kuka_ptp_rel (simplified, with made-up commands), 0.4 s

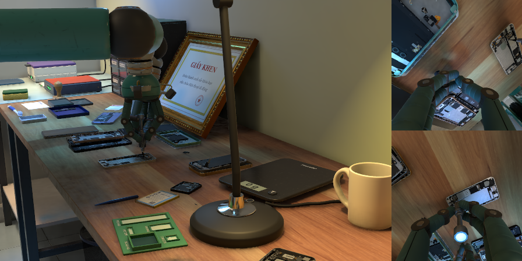R joints 107 50 -77 98 89 -85 -84, 509 -77 66, 0 0 -100, -92 40 0, 4, tips 0 -10 145, 12 11 146, -12 11 145. L joints 103 39 -73 67 -78 90 -89, 549 65 34, -28 -12 -95, -70 -65 29, 0, tips 0 6 145, 12 -4 146, -12 -3 146. Torso joints 381. Base. Camera 71 -1256 391, 43 87 -25, 89 -45 -2

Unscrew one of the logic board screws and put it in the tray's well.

R: PTP_REL {A1 0.92, A2 0.06, A3 -0.53, A4 0.16, A5 0.43, A6 0.48, A7 -42.99}
R: GRIP(0.0)
L: PTP_REL {A1 0.35, A2 0.26, A3 0.13, A4 0.35, A5 0.07, A6 0.19, A7 0.24}
SET_torso({t1 -2.2})
